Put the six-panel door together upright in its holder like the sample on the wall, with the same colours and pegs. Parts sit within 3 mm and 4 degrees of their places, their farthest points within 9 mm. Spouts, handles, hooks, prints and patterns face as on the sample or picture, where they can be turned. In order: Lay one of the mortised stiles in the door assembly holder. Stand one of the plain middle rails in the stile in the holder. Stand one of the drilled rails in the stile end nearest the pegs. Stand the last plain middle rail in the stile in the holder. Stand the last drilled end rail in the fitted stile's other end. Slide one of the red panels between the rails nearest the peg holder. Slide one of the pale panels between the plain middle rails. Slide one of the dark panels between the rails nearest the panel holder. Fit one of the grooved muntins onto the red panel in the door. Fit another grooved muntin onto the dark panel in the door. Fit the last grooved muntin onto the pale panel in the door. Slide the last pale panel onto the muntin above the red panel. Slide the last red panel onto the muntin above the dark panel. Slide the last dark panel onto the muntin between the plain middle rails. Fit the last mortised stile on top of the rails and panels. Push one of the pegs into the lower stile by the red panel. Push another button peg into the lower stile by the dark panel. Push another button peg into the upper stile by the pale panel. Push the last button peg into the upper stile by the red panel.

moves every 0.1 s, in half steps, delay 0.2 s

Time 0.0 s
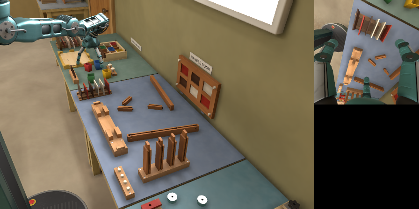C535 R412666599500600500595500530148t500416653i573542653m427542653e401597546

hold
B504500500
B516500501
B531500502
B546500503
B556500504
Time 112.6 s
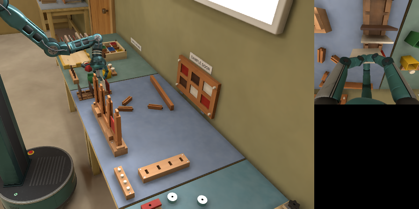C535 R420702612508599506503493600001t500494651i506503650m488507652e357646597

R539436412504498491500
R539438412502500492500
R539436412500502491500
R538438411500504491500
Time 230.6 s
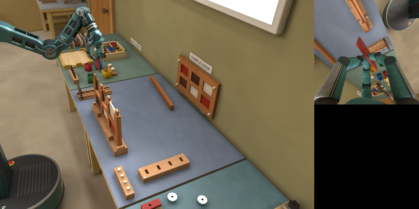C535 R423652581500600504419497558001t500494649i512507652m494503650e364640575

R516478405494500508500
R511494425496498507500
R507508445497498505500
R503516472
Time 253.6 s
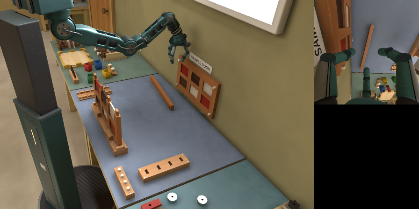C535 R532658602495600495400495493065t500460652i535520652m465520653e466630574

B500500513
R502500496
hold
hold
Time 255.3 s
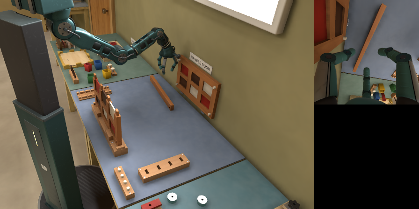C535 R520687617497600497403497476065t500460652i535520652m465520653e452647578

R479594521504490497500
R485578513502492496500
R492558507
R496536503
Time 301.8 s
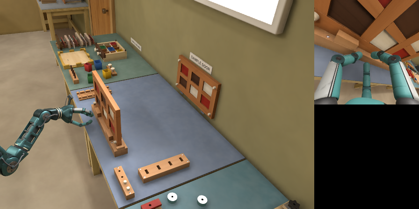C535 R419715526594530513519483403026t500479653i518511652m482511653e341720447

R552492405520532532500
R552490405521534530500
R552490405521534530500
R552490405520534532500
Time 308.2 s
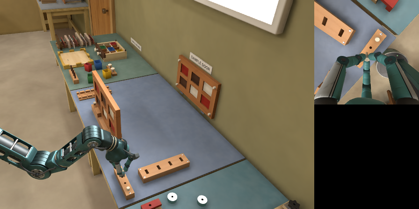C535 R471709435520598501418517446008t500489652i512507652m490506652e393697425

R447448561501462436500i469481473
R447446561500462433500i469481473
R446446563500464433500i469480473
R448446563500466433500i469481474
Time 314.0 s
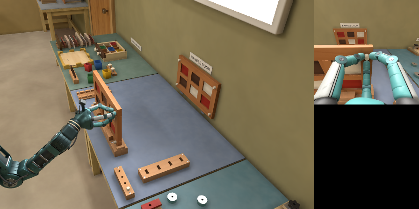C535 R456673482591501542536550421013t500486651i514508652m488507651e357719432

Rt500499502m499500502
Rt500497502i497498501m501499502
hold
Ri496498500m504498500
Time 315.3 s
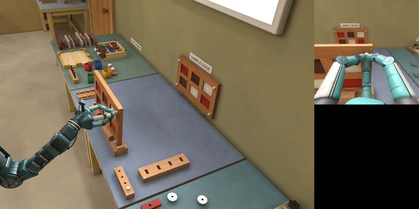C535 R456673482591501542536550421000t500490650i507504651m494503651e357719431

Rt500501502
Rt500505500i497498500m503498500
Rt500506500i496498500
R504500502t500506500
R509500504t500505498i494496497m508496496
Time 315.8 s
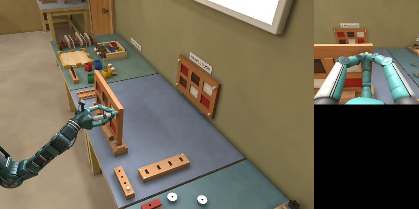C535 R455673482591501542536550421001t500490653i507504653m493504653e357719431

R516500508t500505497i493496496
R521500511i494496497m507496497
R524502514t500505497i493496497m507496496
R528504516m509495496
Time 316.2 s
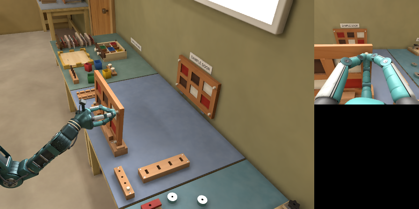C535 R456673482591501542536550421000t500492654i506504653m493504654e358719432

R535504520t500509496i489494495m513492493
Rt500509495i489494494m515492492
Rt500510495i488493494m516491491
Rt500511495i487492493m517490491
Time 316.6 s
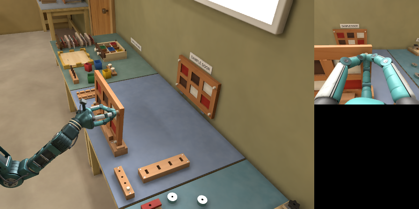C535 R457673482591501542536550421000t500492653i505503652m493504654e359718432

R537504521t500511494i486492492m518490489
Rt500512494i485491492m519489489
Rt500513493i483490491m520488488
R535504520i482490490m521488487
R526504515t500514492i481489489m522487486
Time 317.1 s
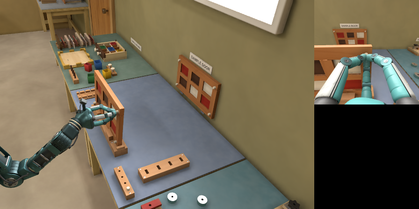C535 R457673482591501542536550421000t500493653i505503652m493504654e359718432

R515504510t500515491i480489487m523487484
R504504504t500516491i479488487m524486484
R496504498t500517490i479488485m525486482
R496502498i478487485m525485482
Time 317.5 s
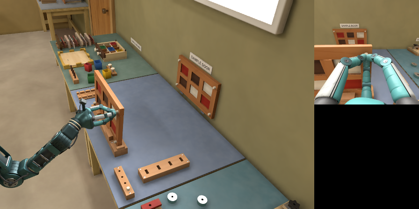C535 R456673482591501542536550421000t500493653i505503652m493504654e358718432

R498502499t500516490i479488485m522487483
Rt500517490i478487484m523487483
Rt500518489i477487483m524486481
hold
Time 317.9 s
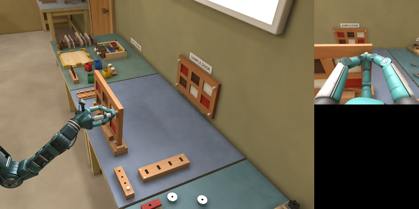C535 R456673482591501542536550421000t500493653i505503653m494503654e357719432

Rt500510492i486492488m515491487
Rt500496497i501501496m499500495
Rt500486500i513507500m488507499
Rt500486501i514508501m487507500
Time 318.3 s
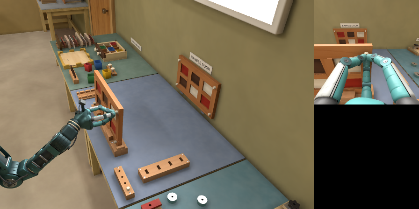C535 R456673482591501542536550421000t500493652i505503652m494504653e357719431

hold
Ri505503501m495503501
Rt500499500
hold
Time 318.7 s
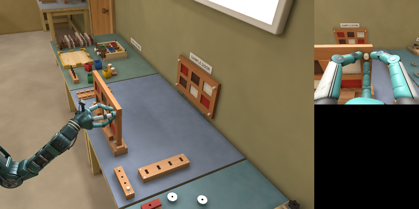C535 R456673482591501542536550421025t500479652i518510652m482510652e357719431

R504500502t500501500
R507500504
R511498505i499500500m501499500
R511500505
R511500505
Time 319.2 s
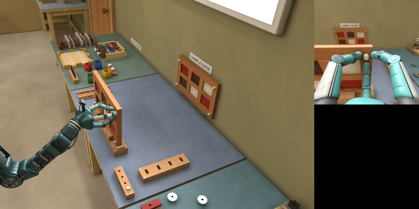C535 R456673482591501542536550421026t500479652i518511652m481511653e357719432

R508500506
hold
R504500502
hold
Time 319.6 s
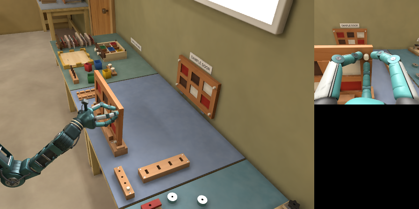C535 R458673483591501542536550421024t500479652i518510652m483510652e359718432

hold
Rt500502500i498499500m502499500
Rt500504500i496498500m503498500
Rt500504500
Rt500504500i496498500m503498500
Rt500504500i496498500m503498501
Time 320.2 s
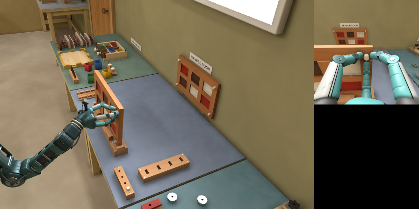C535 R458673483591501542536550421019t500482652i516509652m485509652e359718432

Rt500504500i496498500
Rt500499500i499500500m503498501
Rt500499500m504498500
Rt500502499i497498499m501499499
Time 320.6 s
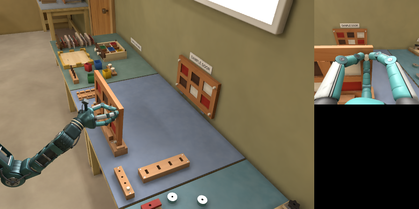C535 R458673483591501542536550421013t500485653i513508653m488507653e359718432

Rt500508497i491495496m507496496
hold
Ri491495495m508495495
Rt500507497i490494495m509495495
Rt500508496i489494494m510494494
Rt500509496i488493493m511494494
R498500499t500510495i487493492m512493493
R482500491t500511495i486492492m513493493
R466500483i485492492m514492492
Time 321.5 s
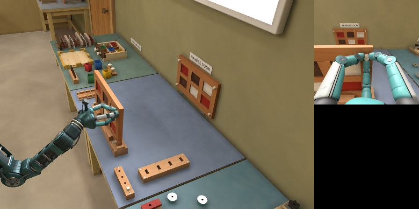C535 R458673483591501542536550421010t500486652i512507653m489506652e359718432

R471498486t500512494i484491490
R487498494t500513494i483491490m515492491
Rt500514493i482490489m516491490
Ri481490488m517490489
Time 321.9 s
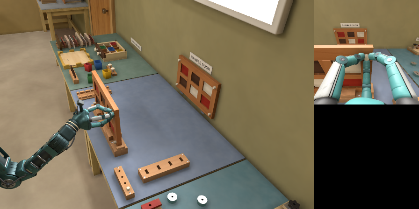C535 R454673481591501542536550421009t500486652i512507652m490506652e355719431

Rt500515492i480489487m518490488
Rt500516491i479489486m519489487
R496498498t500517491i478488486
Ri477488485m521488486
Rt500518490i476487484m522488485
Rt500519489i475487483m522487484
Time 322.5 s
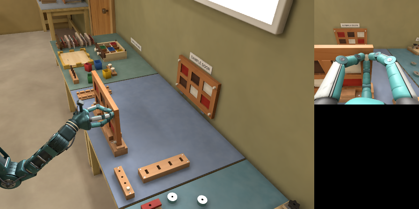C535 R454673481591501542536550421009t500487652i512507652m490506652e355719431

Rt500520489i474486482m523487483
Rt500520488i473486481m524486482
Rt500511495i486492492m513493492
Rt500499500i500500501m501500500
Ri501500500m499500500
Rt500498500i501501500m499501500
R498498499t500498499i501501499m499501499
Rt500498499i502501499m499501499
Rt500495500i505503500m494503499
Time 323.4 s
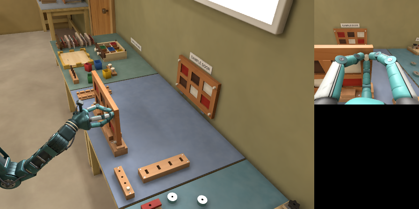C535 R453673481591501542536550421013t500485652i513508653m488507653e355720431

hold
Rm495503501
hold
R495500497
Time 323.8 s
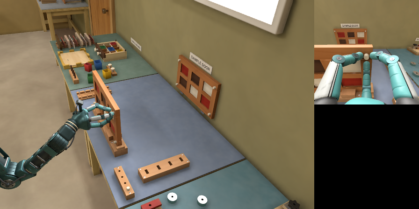C535 R453673481591501542536550421022t500480652i517510652m484509651e355720431

R486500493
R478502482501502503500
R472506470500504509500
R481516453500508522500
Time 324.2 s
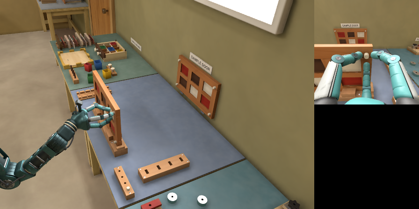C535 R452673480591501542536550421026t500479652i518511653m482511653e354720431

R501528436502514541500
R522540424502520555500
R538544420503524562500
R549546420504528564500
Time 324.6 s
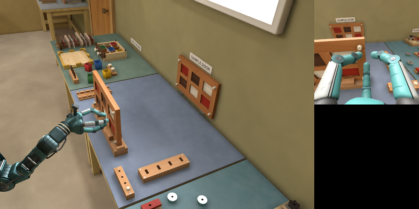C535 R449677471592515537524555420026t500479652i518511653m482511653e351721428

R553546421504530564500
R555548422503532566500
R556548425504534567500
R556548425504536569500
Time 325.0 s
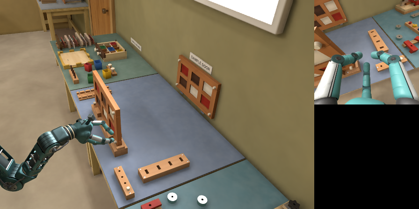C535 R457687454582553522483559421026t500479652i518511653m482511653e364717426

R555548427502538568500
R553546430501536565500
R549544437501534561500
R542542443500530554500
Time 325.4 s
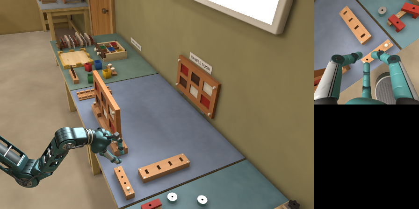C535 R468698438551586507440542432026t500479652i518511653m482511653e384705424

R536542451499526547500
R526540462499522538500
R518536473500516527500
R510532485499510515500
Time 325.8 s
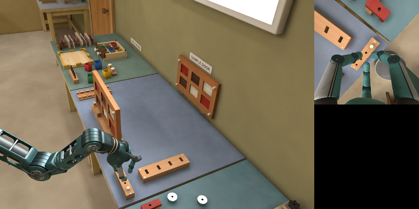C535 R476708426514599501415513448026t500479652i518511653m482511653e398691420

R505524494499504506500
R503518499
R500512500
hold
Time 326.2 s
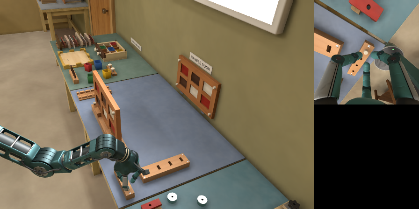C535 R478714421500600500410500456026t500479652i518511653m482511653e403685419

R500502500
hold
hold
hold
hold
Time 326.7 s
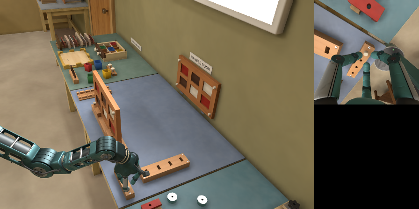C535 R478716421501600500410501456026t500479652i518511653m482511653e402686419

hold
R501500503
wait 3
R500516500
R502532501499500502500
R500536500
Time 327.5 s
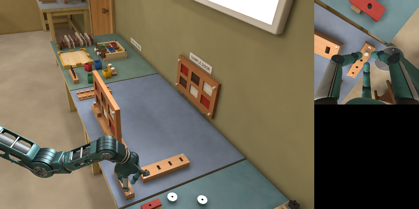C535 R478716422501600500410501456026t500479652i518511653m482511653e402686419

R502524501
R500514500
hold
hold
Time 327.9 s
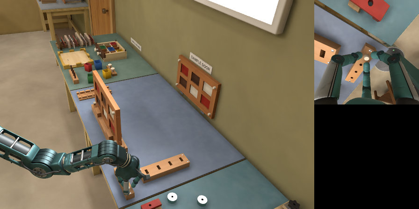C535 R478722422500600500410500456026t500479652i518511653m482511653e401687420

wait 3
R500502500
hold
hold
Rt500504500i495497500m504498500
hold
Rt500504500m504497500
Rt500504500i494497499m505497499
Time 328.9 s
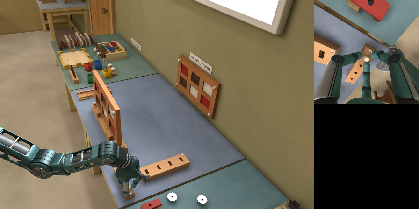C535 R478722422500600500410500456024t500480652i518510653m482510653e401687420

Rt500504500i494497499m505497500
R499502502t500504500i495497500
Rt500501500i499499500m501500500
Rt500510495i487492492m513493492
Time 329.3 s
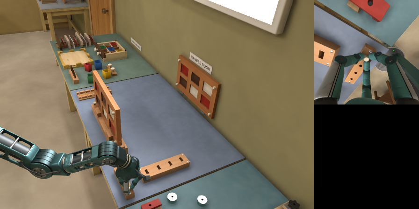C535 R478722422500600499410500456013t500485652i513507652m487507652e401687420

Rt500520488i475486481m524486481
Rt500526483i468482473m531482473
R500494500m530482475
R500482500t500524485i470483475
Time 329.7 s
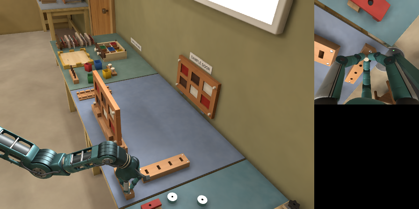C535 R478723422500600500410500456009t500487652i511506652m489506652e401688420

R500468500
R500456500
R500458500
hold
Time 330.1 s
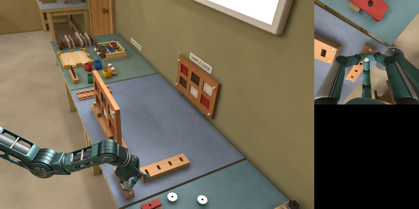C535 R478720422500600500410500456008t500487651i511506651m489506651e402687420

hold
R500500500
hold
hold
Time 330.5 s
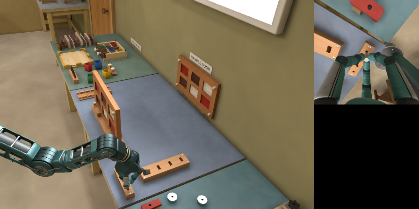C535 R478714422500600500410500456008t500487651i511506651m489506651e403684419

R496490507499498497500
R494478517499496493500
R487460531497492487500
R482446545496488482500
R476428557492484476500
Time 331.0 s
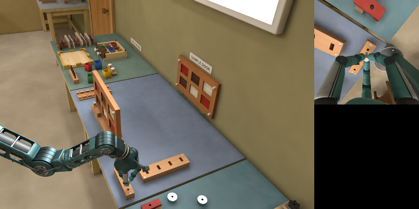C535 R478711424503600499411502454008t500487651i511506651m489506651e403685420

R471418566492482471500
R469410572493480470500
R469412572493480470500
R469414572493480470500
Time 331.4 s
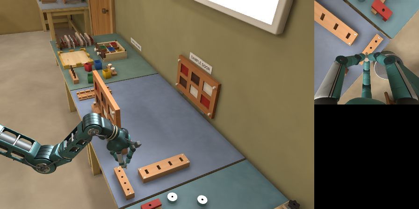C535 R473696436522597495419515444008t500487651i511506651m489506651e400689426

R466416572493480470500
R463416573492480467500
R462418575493480465500
R460422576493480465500
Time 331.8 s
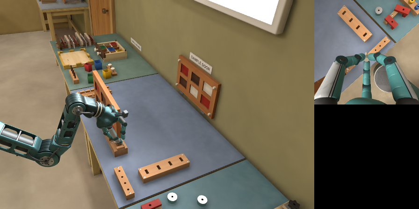C535 R467678451544590495433529432008t500487651i511506651m489506651e399689435

R457426577493480465500
R453432580494480463500
R452440583494480463500
R446456589492478462500
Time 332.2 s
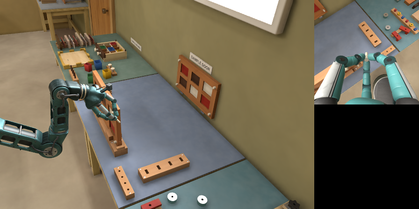C535 R460662467566575498452539421008t500487651i511506651m489506651e397689447

R440470593492478462500
R437486594491478464500
R435500595490478466500
R435512595489478468500
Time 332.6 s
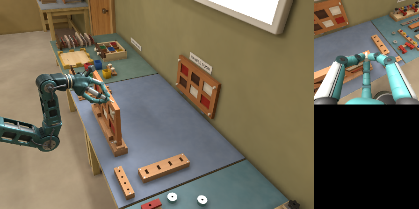C535 R449653485583555506476544414008t500487651i511506651m489506651e388692459

R433518594489478468500
R432524591488478470500
R430528590487478471500
R432530591487480471500
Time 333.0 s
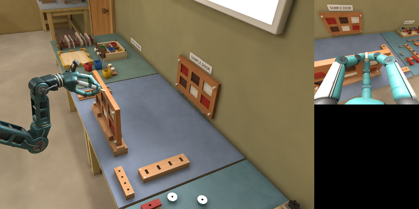C535 R436654505592536516500540408008t500487651i511506651m489506651e371702465

R433532589487480473500
R433536589484480474500
R435538590484480474500
R438540592485480477500
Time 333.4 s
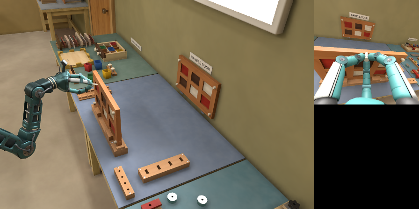C535 R422660524595520526520529406008t500487651i511506651m489506651e355710464

R441540591484480479500
R445538591484482479500
R453538589486484479500
R472530578487486485500
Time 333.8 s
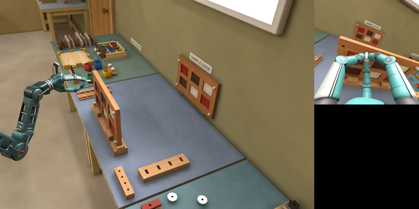C535 R409668544593508537536513408008t500487651i511506651m489506651e347713463

R490522560490490488500
R506510537494494495500
R513506518
R513500506
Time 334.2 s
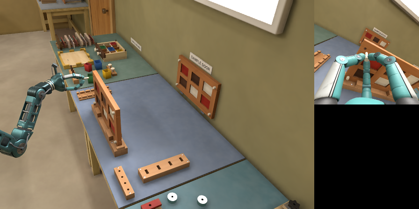C535 R405673558590501544544501410008t500487651i511506651m489506651e344712466

R507500504
R504498502
hold
hold
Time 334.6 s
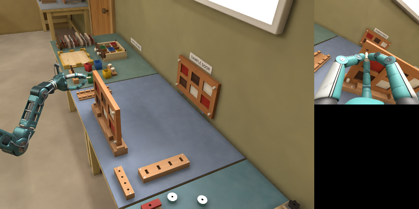C535 R407674560590502545545500410008t500487651i511506651m489506651e346711467

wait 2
R504500502501500498500
R509500504502502496500
R513498506502502496500
R513498506
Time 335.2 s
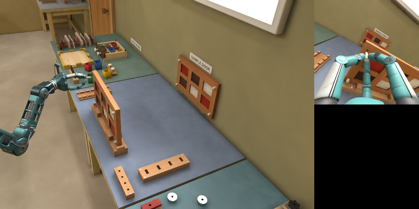C535 R407673560590501545545500410008t500487651i511506651m489506651e346711468

R514498507501500498500
R518500509
R521500511
R525500513
